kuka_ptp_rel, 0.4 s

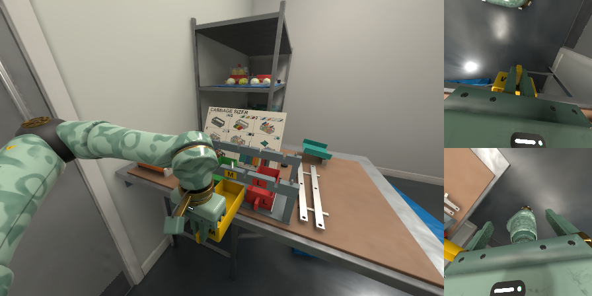R joints 160 62 -111 107 -112 138 -157, 453 -331 232, 0 0 -100, -50 -87 0, 110. L joints 129 50 -100 130 -108 104 -138, 427 184 64, -1 0 -100, 6 100 0, 9. Torso joints 156. Base. Head 25 25. Camera 238 39 398, 82 38 -42, 42 -91 0

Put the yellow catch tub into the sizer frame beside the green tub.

L: PTP_REL {A1 -1.49, A2 -2.28, A3 -1.31, A4 -5.91, A5 -1.02, A6 -0.68, A7 -1.50}
L: GRIP(0.0)
